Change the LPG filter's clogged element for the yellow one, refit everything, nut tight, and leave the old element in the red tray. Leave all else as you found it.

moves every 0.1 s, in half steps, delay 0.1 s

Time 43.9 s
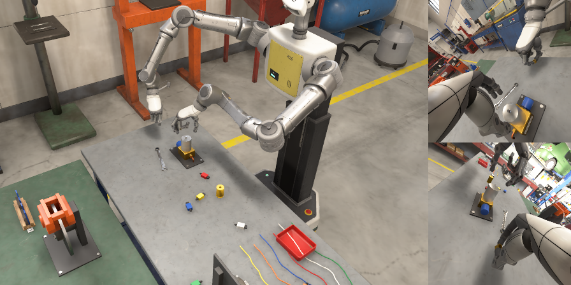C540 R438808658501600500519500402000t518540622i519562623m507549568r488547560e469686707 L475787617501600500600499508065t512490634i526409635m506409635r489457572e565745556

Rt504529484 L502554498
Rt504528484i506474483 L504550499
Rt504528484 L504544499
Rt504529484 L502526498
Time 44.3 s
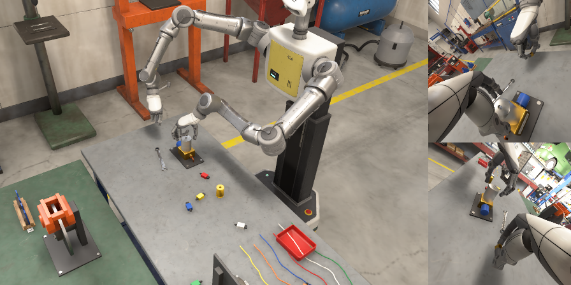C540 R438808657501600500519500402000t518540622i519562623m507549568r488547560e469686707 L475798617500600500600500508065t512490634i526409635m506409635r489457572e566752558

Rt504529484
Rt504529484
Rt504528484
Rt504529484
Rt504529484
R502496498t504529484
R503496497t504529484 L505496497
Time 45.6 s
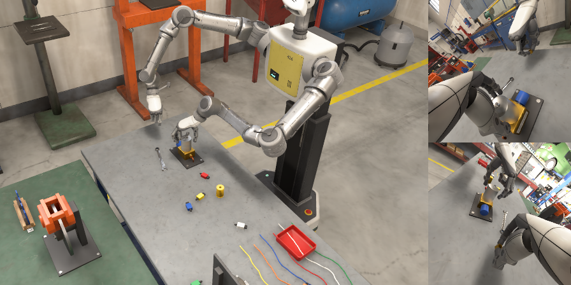C540 R438808657501600500519500402000t518540622i519562623m507549568r488547560e469686706 L475800616500600500600500508065t512490634i526409635m506409635r489457572e568754559

Rt504529484 Lt501495500i500505500m500505500
Rt504529484 Lt501496500i500505500m500505500
Rt504529484 Lt501496500i500505500m500505500
Rt504529484 Lt501496500i500505500m500505500
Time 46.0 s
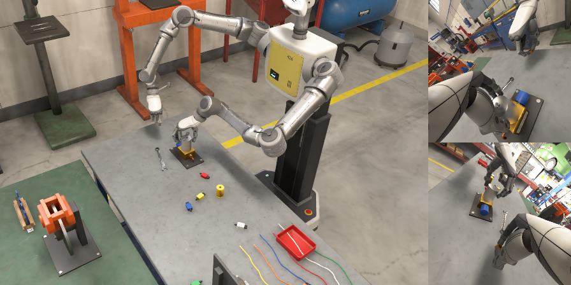C540 R438808657501600500519500402000t518540622i519562623m507549568r488547560e469686706 L475800616500600500600500508053t513484634i526415635m507415635r489457572e568754559

Rt504529484 Lt501496500i500505500m500505500
Rt504529484 Lt501496500i500505500m500505500
Rt504529484 Lt500501500i500501500m500505500
Rt504529484 Lt500496500i500501500m500502500r500500499
Rt504529484 Lt501486498i499505499m500504498r500500497
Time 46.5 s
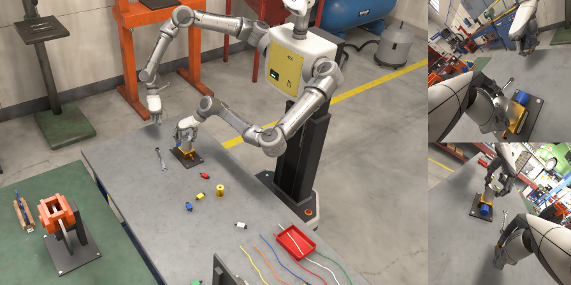C540 R438808657501600500519500402000t518540622i519562623m507549568r488547560e469686706 L475800616500600500600500508046t513482634i526420635m507421636r489457572e568754559

Rt504529484 Lt502477496i499509498m500508497
Rt504529484 Lt502478495i499510498m499509497r500500497
Rt504529484 Lt502478495i499512498m499512497r500500497
Rt504529484 Lt501479495r500500497
Rt504529484 Lt501479496r500500497
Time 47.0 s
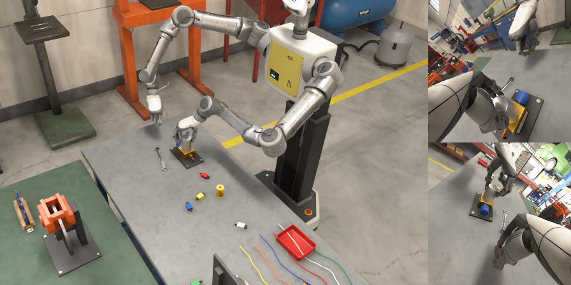C540 R438808657501600500519500402000t518540622i519562623m507549568r488547560e469686706 L475800616500600500600500508042t514479634i526421635m506420635r489457568e568754559

Rt504529484i506474484 Lt501479496m500511497r500500497
Rt504529484 L502490500t501478495r500499497
Rt504529484 L502476500t501478495r500499497
Rt504529484 L502456498t501478495e490470492
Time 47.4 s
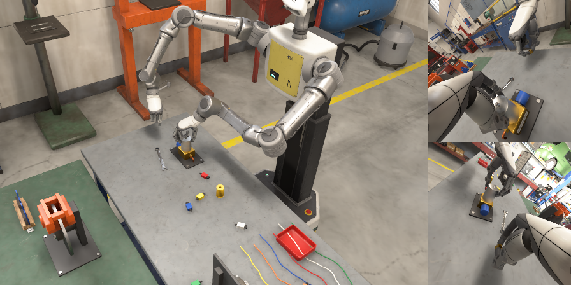C540 R438808657501600500519500402000t518540622i519562624m507549568r488547560e469686706 L475800616500600500600500508042t514479634i526421635m506421635r489456564e568754559

Rt504529484 L504436499t501478495r500499498
Rt504529484 L502420498t501478495
Rt504529484 L504412501t501478495r500499499
Rt504529484 L518416492t501478495r500498499
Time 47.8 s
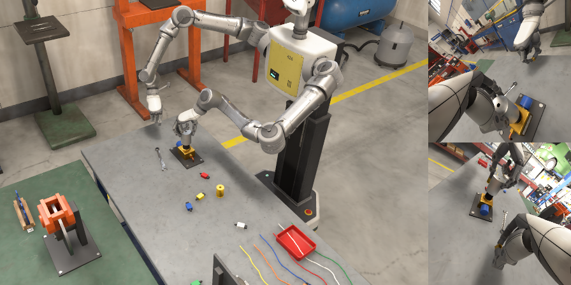C540 R438808657501600500519500402000t518540622i519562624m507549568r488547560e469686706 L475788616500600500600500508042t514479634i526421635m506421635r489455561e565747557

Rt504529484 L546436478t501478495
R504496499t504529484 L572462461t501478495e546480449
Rt504529484 L589486450t501478495
Rt504529484 L598504446t501478495
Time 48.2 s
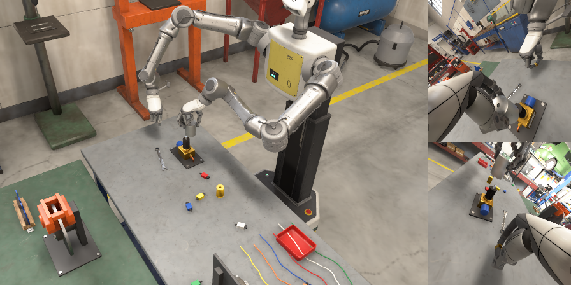C540 R438808657501600500519500402000t518540622i519562624m507549568r488547560e469685706 L483775612499600500600501508042t514479634i526421635m506421635r489453560e569740550

Rt504529484 L600514447t501478495
Rt504529484 L591528451t501478495
Rt504529484 L581552457t501478495
Rt504529484 L562576469t501478495e576538480
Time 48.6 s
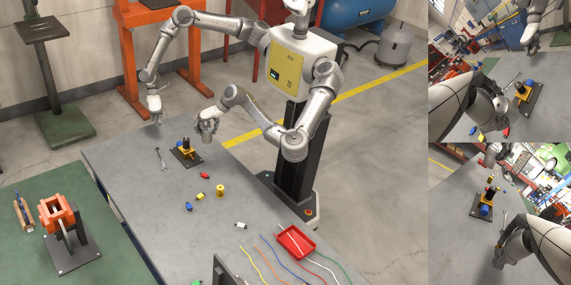C540 R438808657501600500519500402000t518540622i519562624m507549568r488547560e469685706 L502778601499600500600501508042t514479634i526421635m506421635r489453560e588743538

Rt504529484 L539594482t501478495e556548498
Rt504529484 L520602492t501478495e538556513
Rt504529484 L509602498t500478495e529556519
Rt504529484 L504586501t500478495
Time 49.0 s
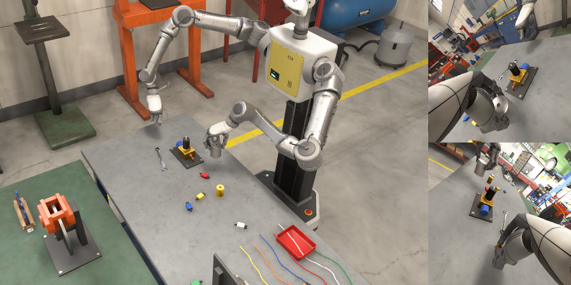C540 R438807657500600500519500402000t518540622i519562624m507549568r488547560e469686706 L511796597500600500600500508042t514479634i526421635m506421635r489453560e601753537

Rt504529484 L502562500t500478495
Rt504529484 L502542500t500478495
Rt504529484 L504528501t500478495
Rt504529484 L502516500t500478495
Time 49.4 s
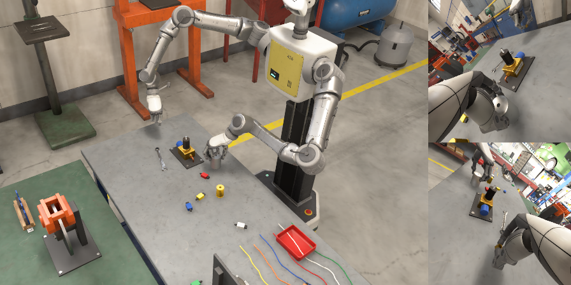C540 R438808657501600500519500402000t518540622i519562624m507549568r488547560e469686706 L511811597500600500600500508042t514479634i526421635m506421635r489453560e604761540

Rt504529484 L502506500t500478495
Rt504529484 Lt500478495
Rt504529484 Lt500478495
Rt504529484 Lt500478495
Rt504529484 Lt500478495
Rt504529484 Lt500478495
Rt504529484 L502500500t500478495
Rt504529484 Lt500478495
Rt504529484 Lt500478495
Rt504529484 Lt500478495
Rt504529484 Lt500478495
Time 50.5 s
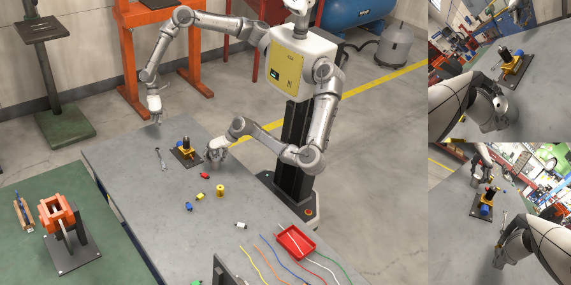C540 R438808657501600500519500402000t518540622i519562624m507549568r488547560e469686706 L511813597500600500600500508043t514480634i526421635m506420635r489453560e605763541

Rt504529484 Lt500483497i499508499m500508498
Rt504529484 Lt500494499i500503499m500503499
Rt504529484 Lt500501500i500499500m500499500
Rt504529484
Rt504529484 Li500499500m500499500
Rt504529484 Lt500501500i500499500m500499500
Rt504529484 Lt500502500i500497500m500497500
Rt504529484 Lt499506500i500493500m500493500r500502503
Rt504529484 Lt499507500i500492500m500492500r500503507
Rt504529484 Lt499505500r500503507
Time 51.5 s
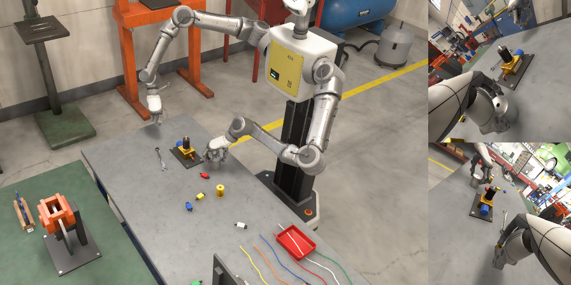C540 R438808657501600500519500402000t518540622i519562624m507549568r488547560e469686706 L511813597500600500600500508054t513485634i526415635m507414635r489454562e605763541

Rt504529484 Lt500502500r500501506
Rt504529484 Lr500500505
Rt504529484 L502494500i499499500r500500503
Rt504529484 L504476501r500500502
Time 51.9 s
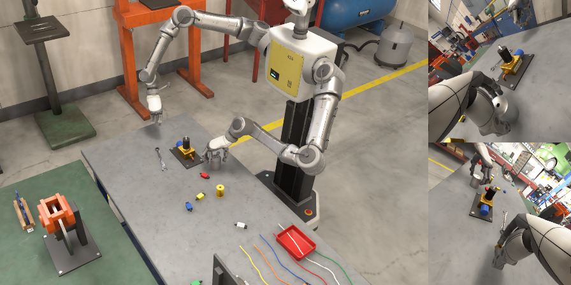C540 R438808657501600500519500402000t518540622i519562624m507549568r488547560e469686706 L511813597500600500600500508062t512488634i526411635m507410635r489456570e605763541

Rt504529484 L502450502t500499500
Rt504529484 L495422505e471456483
Rt504529484 L486404509t500498500i500502500m500502500e456444484
Rt504529484 L463408520t500496500
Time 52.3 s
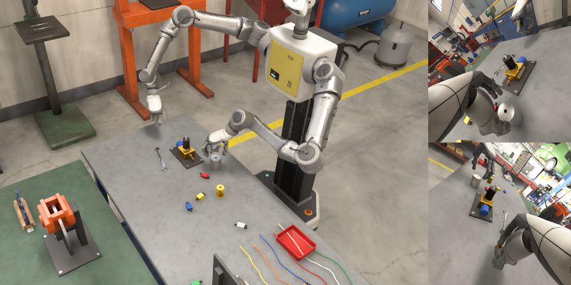C540 R438808657500600500519500402000t518540622i519562624m507549568r488547560e469686706 L510801597500600500600500508061t512488634i525410635m507410635r489456571e602758539

Rt504529484 L437426535t500490499i500505500m500505499r500500498
Rt504529484 L418454547t500498500i500502500m500502500r500501500
Rt504529484 L408478553t500497500i500503500m500503500
Rt504529484 L406492555t500491499i500506499m500506499r500500499
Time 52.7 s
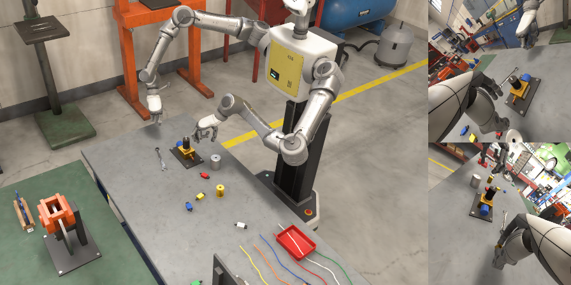C540 R438808657500600500519500402000t518540622i519562624m507549568r488547560e469686706 L496789605500600500600500508052t513482634i525414635m507414635r489457570e586750542

Rt504529484 L408498553t500499500i500503500m500502500r500500501e415490561
Rt504529484 L422498544t500497500i500502500m500502500
Rt504529484 L443498534t499505501i500499501m500499501
Rt504529484 L469500518
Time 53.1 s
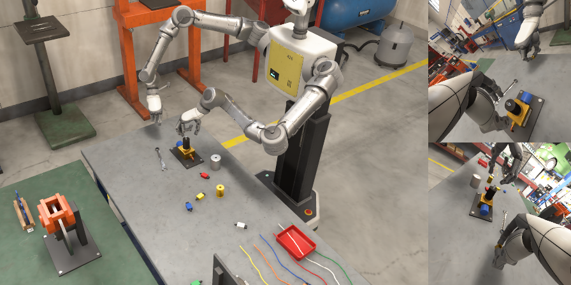C540 R438808657501600500519500402000t518540622i519562624m507549568r488547560e469685706 L478788615501600500600499508045t514479634i525418635m506418635r489457571e568748554

Rt504529484
Rt504529484 Lt500501500
Rt504529484
Rt504529484
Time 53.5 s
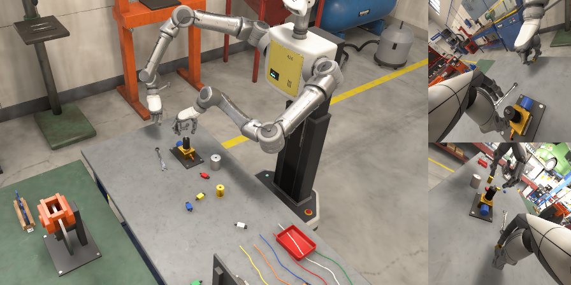C540 R438808657501600500519500402000t518540622i519562624m507549568r488547560e469685706 L475788616500600500600500508048t513482634i525417636m507417635r489457571e565748557

Rt504529484
Rt504529484 L502508500
Rt504529484 L502524500
Rt504529484 L504538499
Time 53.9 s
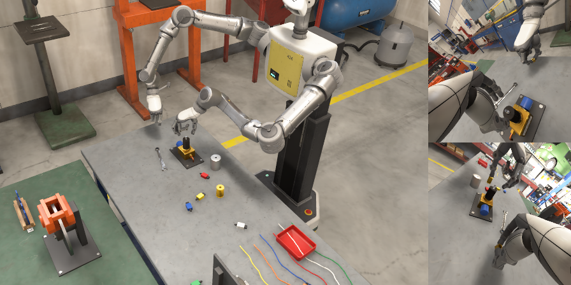C540 R438808657501600500519500402000t518540622i519562624m507549568r488547560e469685706 L475790617500600500600500508048t513482634i525417636m507417635r489457571e565748557

Rt504529484 L504546499
Rt504529484 L504548499
Rt504529484 L502544498
Rt504529484 L502534498
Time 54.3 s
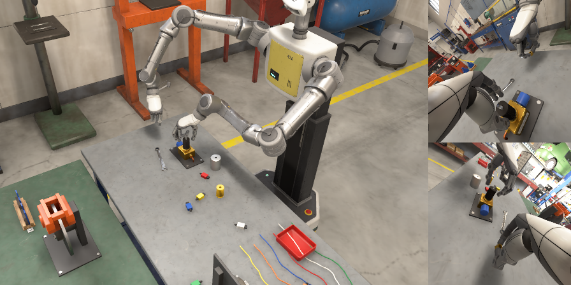C540 R438808657501600500519500402000t518540622i519562624m507549568r488547560e469685706 L475799616500600500600500508048t513482634i525417636m507417635r489457571e567754559

Rt504529484
Rt504529484 L504502501
Rt504529484
Rt504529484 Lt501496500i500505500m500504500
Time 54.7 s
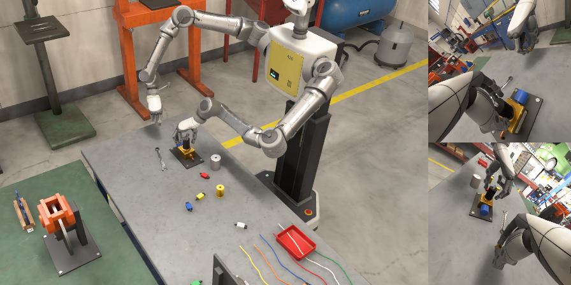C540 R438808657501600500519500402000t518540622i519562624m507549568r488547560e469685706 L475803616500600500600500508048t513482634i525417636m507417635r489457571e568756560

Rt504529484 Lt501494500i500506500m500505500
Rt504529484 Li500506500m500505500
Rt504529484 Lt501495500i500506500m500505500
Rt504529484 Lt501495500i500507500m500505500
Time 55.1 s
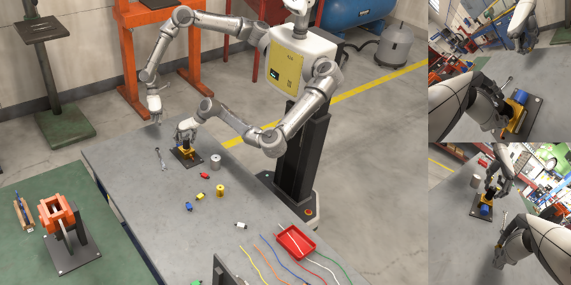C540 R438808657501600500519500402000t518540622i519562624m507549568r488547560e469685706 L475803616500600500600500508037t514476634i525423636m506422635r489457571e568756560

Rt504529484 Li500507500m500505500
Rt503529484 Lt501495500i500507500m500505500
Rt503529484 Lt500500499i500502500m500505500
Rt503529484 Li500501499m500502500
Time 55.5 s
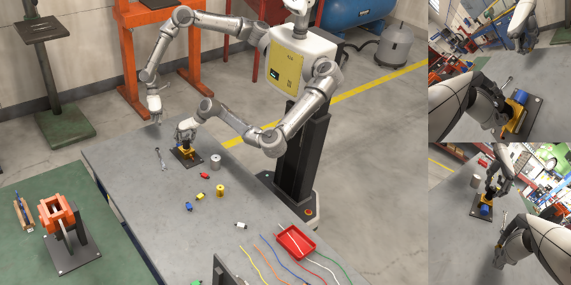C540 R438808657501600500519500402000t518540622i519562624m507549568r488547560e469685706 L475803616500600500600500508028t515473635i526430636m506428636r489457571e568756560

Rt503529484 Lt501494499i500505499m500501499r500500499
Rt503529484 Lt501488498i499506498m500502498r500500497
Rt503529484 Lt501489499
Rt503529484 Lt501490498m500503499r500500497
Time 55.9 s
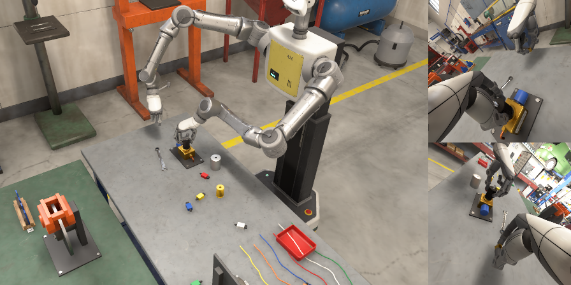C540 R438808657501600500519500402000t518540622i519562624m507549568r488547560e469685706 L475803616500600500600500508027t515472634i526431636m506428635r489457570e568756560

Rt503529484 Lt501491498m500504499r500500497
Rt503529484 Lt501491498i499506499r500500497
Rt503529484 Lt501491498r500500497
Rt503529484 Lt501490498r500499497
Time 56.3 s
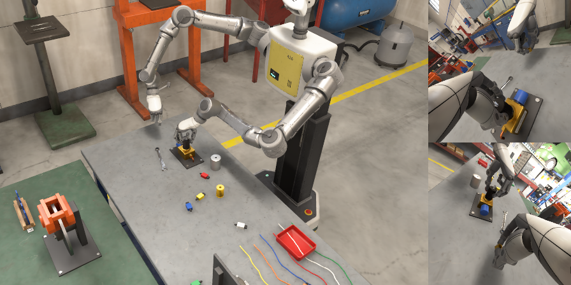C540 R438808657501600500519500402000t518540622i519562624m507549568r488547560e469685706 L475803616500600500600500508026t515472634i526430636m506428635r489457566e568756560

Rt503529484 L502486500t501490498i499507498r500499497e493486496
Rt503529484 L502462500t501490498r500499497
Rt503529484 L502438498t501490498
Rt503529484 L502420498
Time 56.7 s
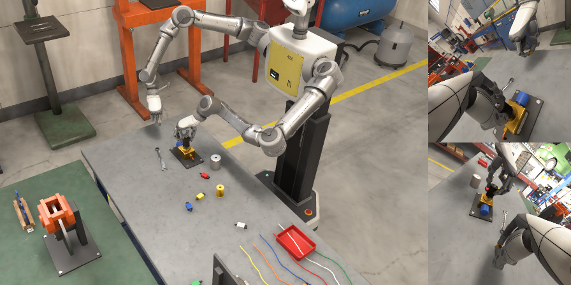C540 R438808657501600500519500402000t518540622i519562624m507549568r488547560e469685706 L475798616500600500600500508026t515472634i526431636m506429635r489456562e567754559

Rt503529484 L507416495t501490498r500499499
Rt503529484 L510414492t501489498
Rt503529484 L527432473500496500500t501489497r500498499e509462471
Rt503529484 L552462444500492500500t501488497m500505498e540478452
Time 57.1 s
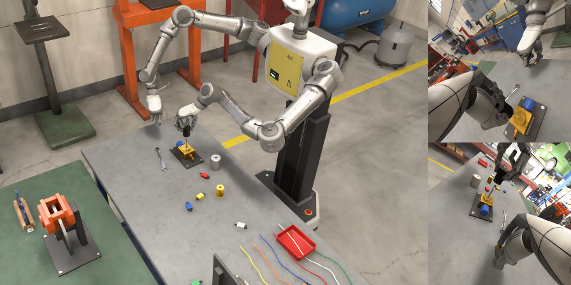C540 R438808657501600500519500402000t518540622i519562624m507549568r488547560e469685706 L476781615499600500600501508026t515472634i526431636m506429635r489455561e565746556

Rt503529484 L571488422500490500500t501488497i499507498e567496441
Rt503529484 L579502415500488498500t501488497i499508498e579504440
Rt503529484 L579506415500488498500t501488498e584504445
Rt503529484 L579508415498488498500t501488498e588500448
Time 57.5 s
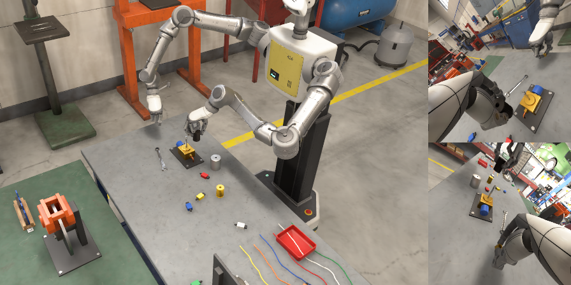C540 R438808657501600500519500402000t518540622i519562624m507549568r488547560e469685706 L490779600499600500599501516026t515472634i526431636m506429635r489454560e578744545

Rt503529484 L579506415498488500500t501488498
Rt503529484 L579506415500488500500t501487497
Rt503529484 L579506415500488498500t501487497
Rt503529484 L579508415500488498500t501487497
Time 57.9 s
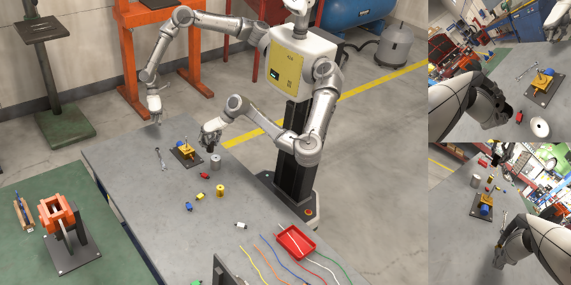C540 R438808657501600500519500402000t518540622i519562624m507549568r488547560e469686706 L505780582499600500597501524026t515472635i526431636m506429635r489454561e598744534

Rt503529484 L577506415500488498500t501488497e601478469
Rt503529484 L576506417500488500500t501488497e602474476
Rt503529484 L576504419498488500500t501488497e603470480
Rt503529484 L576506417498488500500t501487497e602466486
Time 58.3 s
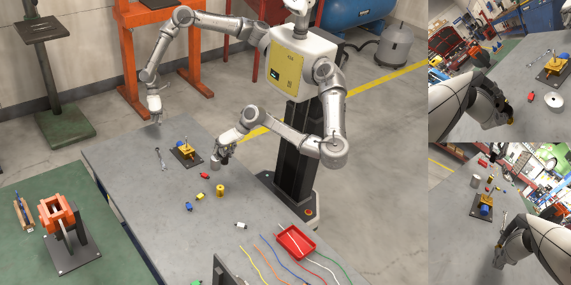C540 R438808657501600500519500402000t518540622i519562624m507549568r488547560e469686706 L521782564499600500594501533026t515472634i526431636m506429635r489454561e620740527

Rt503529484 L576506417500488498500t501487497
Rt503529484 L576506417500488498500t501488497
Rt503529484 L576504419498488500500t501488497
Rt503529484 L576504419498488500500t501488497
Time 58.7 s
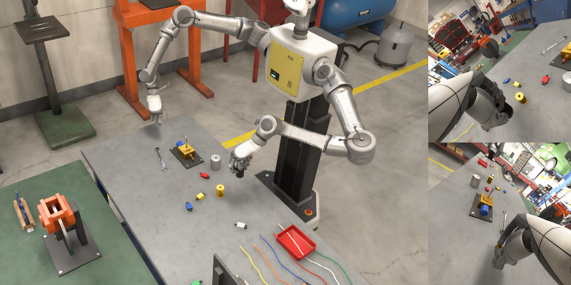C540 R438807657501600500519500402000t518540622i519562624m507549568r488547560e469686706 L537783547500600500591500541026t515472634i526431636m506429635r489454561e642732526

Rt503529484 L578504417500488500500t501487497
Rt503529484 L576504417500488500500t501488497
Rt503529484 L576504419498488500500t501488497e564436516
Rt503529484 L576506419498488500500t501488497e557438519
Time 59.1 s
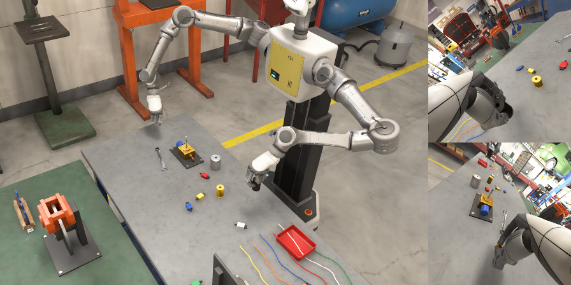C540 R438807657501600500519500402000t518540622i519562624m507549568r488547560e469686706 L553784529500600500588500548026t515472634i526431636m506429635r489454561e661720528

Rt503529484 L576504417500486500500t501487497m500504499
Rt503529484 L576504419500486500500t501488497
Rt503529484 L575504421500488500500t501488497
Rt503529484 L576504419498488500500t501488497
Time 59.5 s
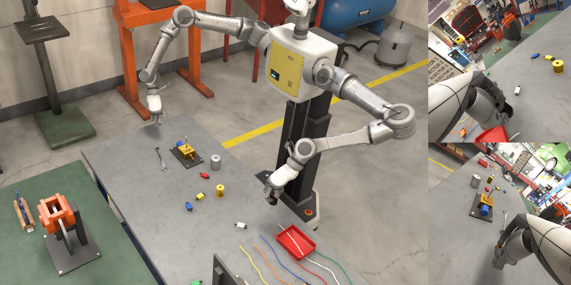C540 R438807657500600500519500402000t518540622i519562624m507549568r488547560e469686706 L568786512500600500583500556026t515472634i526431636m506429635r489454561e673707533

Rt503529484 L576510419498488500500t501488497
Rt503529484 L573520422500488500500t501488497
Rt503529484 L565540431500490500500t501488497
Rt503529484 L551564446498492500500t501488497
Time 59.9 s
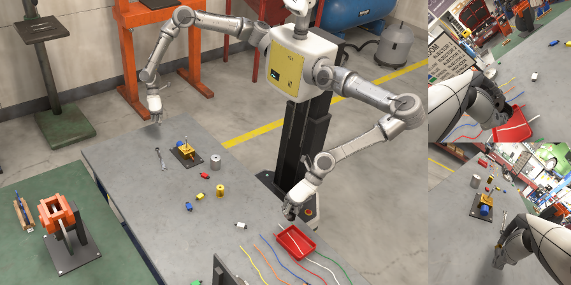C540 R438807657500600500519500402000t518540622i519562624m507549568r488547560e469686706 L584789494500600500578500563026t515472634i526431636m506429635r489454560e678699537

Rt503529484 L534576467t501488497
Rt503529484 L517570487t501488497
Rt503529484 L506546499498498500500t501488497
Rt503529484 L501520504t501488497
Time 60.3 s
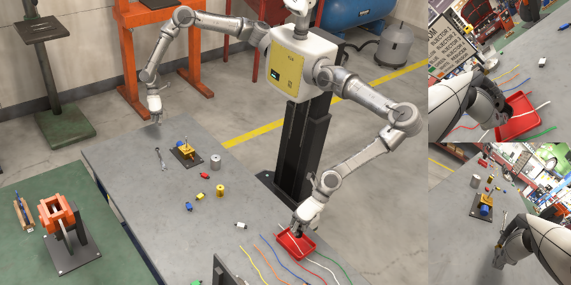C540 R438807657500600500519500402000t518540622i519562624m507549568r488547560e469686706 L590804488500600500576500565026t515472634i526431636m506429635r489454561e679707536

Rt503529484 Lt501488497
Rt503529484 Lt501488497
Rt503529484 L500496502500500500500t501488497
Rt503529484 Lt501488497
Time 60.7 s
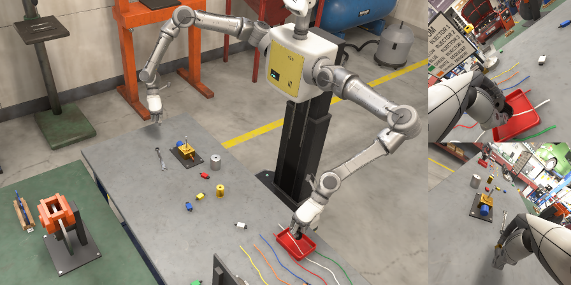C540 R438807657500600500519500402000t518540622i519562624m507549568r488547560e469686706 L590806488500600499576500565026t515472634i526431636m506429635r489454561e679710536

Rt503529484 Lt501488497
Rt503529484 Lt501488497
Rt503529484 Lt501488497
Rt503529484 Lt501488497m500505498
Rt503529484 L501496506t501488497
Rt503529484 Lt501488498
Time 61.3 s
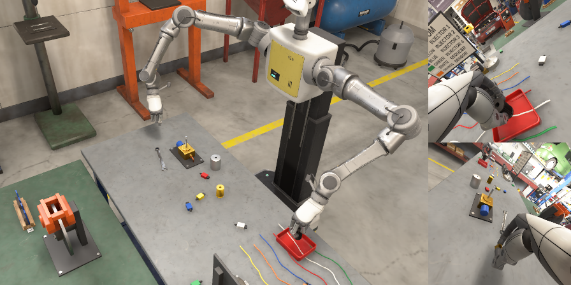C540 R438807657500600500519500402000t518540622i519562624m507549568r488547560e469686706 L589805488500600500576500565026t515472634i526431636m506429635r489454561e679710536

Rt503529484 Lt501488498
Rt503529484 Lt501488498
Rt503529484 Lt501488497
Rt503529484 L502500502t501487497
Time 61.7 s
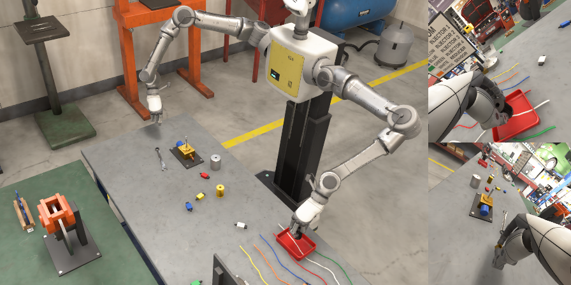C540 R438807657500600500519500402000t518540622i519562624m507549568r488547560e469686706 L589805488500600500576500565026t515472634i526431636m507429635r489454561e679710536

Rt503529484 L501514504t501487497m500504499
Rt503529484 L501532504t501488497
Rt503529484 L500538502t501488497
Rt503529484 L500536502t501488497
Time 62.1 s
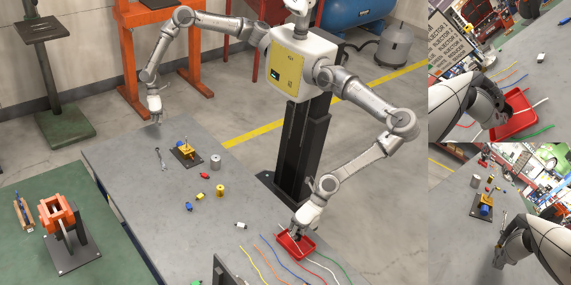C540 R438807657500600500519500402000t518540622i519562624m507549568r488547560e469686706 L589810488500600500576500565026t515472634i526431636m507429635r489454561e679713536

Rt503529484 L502528502t501488497
Rt503529484 L501520504t501488497
Rt503529484 L501508504t501488497
Rt503529484 Lt501488497
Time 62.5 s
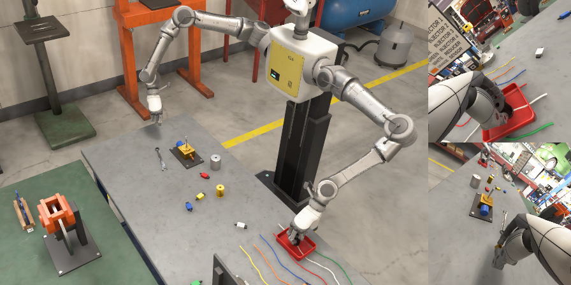C540 R438807657500600500519500402000t518540622i519562624m507549568r488547560e469686706 L589816488500600500576500565026t515472634i526431636m507429635r489454561e678719536

Rt503529484 Lt501488497
Rt503529484 Lt501488497
Rt503529484 Lt501491498i499506498m500504499
Rt503529484 Lt500497500i500502500m500501500
Rt503529483 Lt500501500i500499500m500499500
Rt503529483
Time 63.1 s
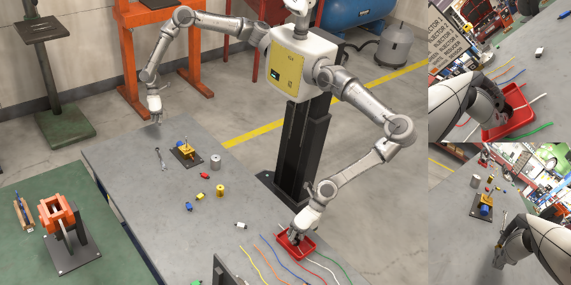C540 R438807657500600500519500402000t518540622i519562624m507549568r488547560e469686706 L589816488500600500576500565027t515472634i526431636m507428635r489454561e678720536

Rt503529484 Li500499500m500499500
Rt503529484 Lt500501500i500499500m500499500
Rt503529484 Lt500503500i500497500m500497500
Rt503529484 Lt499507500i499492500m500493500r500501503
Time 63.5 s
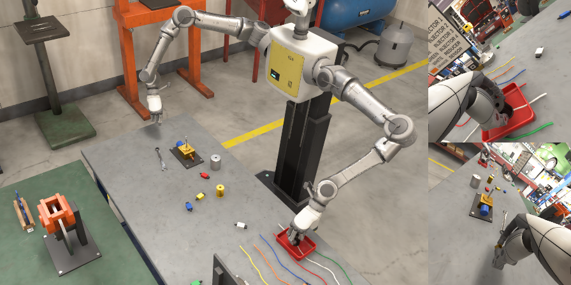C540 R438807657500600500519500402000t518540622i519562624m507549568r488547560e469686706 L589816488500600500576500565030t515474634i526429636m507427635r489454561e678720536

Rt503529484 Lt499508500i499488500m500491500r500502506
Rt503529484 Lt499505500i500491499m500494500r500503507
Rt503529484 Lt500501500i500496499r500502507
Rt503529484
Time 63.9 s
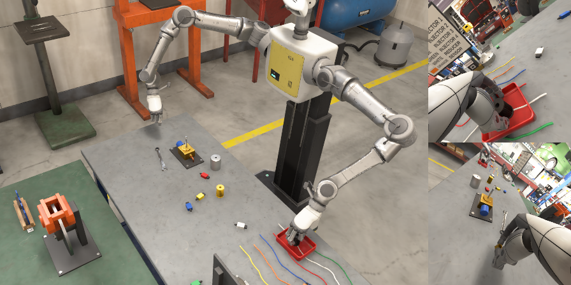C540 R438807657500600500519500402000t518540622i519562624m507549568r488547560e469686706 L589816488500600500576500565047t513481634i526418636m507418636r489456566e678720536

Rt503529484 L502494502r500500503
Rt503529483 L502474502
Rt503529483 L499448504
Rt503529484 L494418507
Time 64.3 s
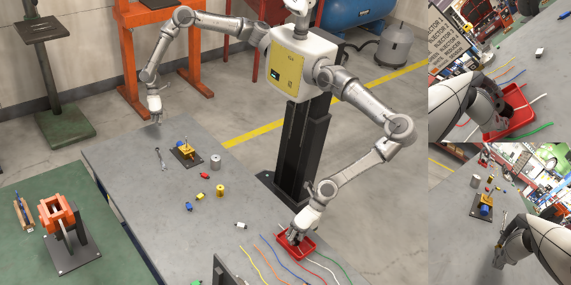C540 R438807657500600500519500402000t518540622i519562624m507549568r488547560e469686706 L589814488500600500576500565046t513481634i526418635m507418635r489457571e678718536

Rt503529484 L489402514500502500500
Rt503529484 L468408532500506500500
Rt503529483 L445428551502510500500m500499500
Rt503529483 L428458566502512500500e474508486
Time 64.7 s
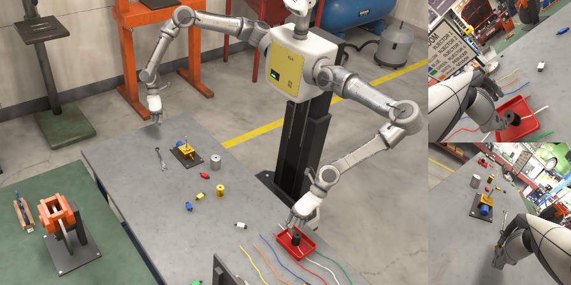C540 R438807657500600500519500402000t518540622i519562624m507549568r488547560e469686706 L586797491500600499577500564046t513481634i526418635m507418635r489457571e679704536

Rt503529484 L418482574500514500500e470532479
Rt503529484 L415496577500514500500
Rt503529484 L415498577500514500500t500501500
Rt503529483 L415498577500514500500
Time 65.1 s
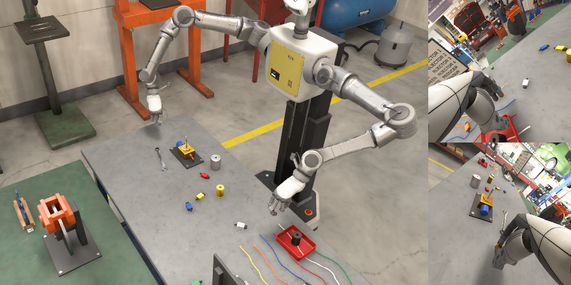C540 R438807657500600500519500402000t518540622i519562624m507549568r488547560e469686706 L570791505500600500582500557047t513481634i526418635m507417636r489457571e673708533

Rt503529483 L415496575500514500500
Rt503529483 L415498575500514500500
Rt503529484 L415500577500514502500i500499500
Rt503529484 L417502578500512502500
